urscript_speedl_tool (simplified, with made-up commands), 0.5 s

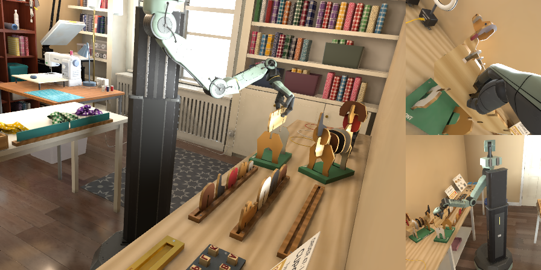R 457 373 1644, -14 95 -28, 88 0 -47, 3, tips 19 44 149, 30 66 150, 6 65 151, -13 51 67. Base. Camera 632, 3 31 95, 99 -11 0

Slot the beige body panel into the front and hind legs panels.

speedl(in_tool([0.010, 0.002, 0.029, -0.03, -0.01, -0.03]), a=5)
rq_move(255)
set_thumb([0.000, 0.000, 0.000])
set_index([0.000, 0.000, 0.000])
set_middle([0.000, 0.000, 0.000])
set_ring([0.000, 0.000, 0.000])
set_base([0.000, 0.000, 0.000])
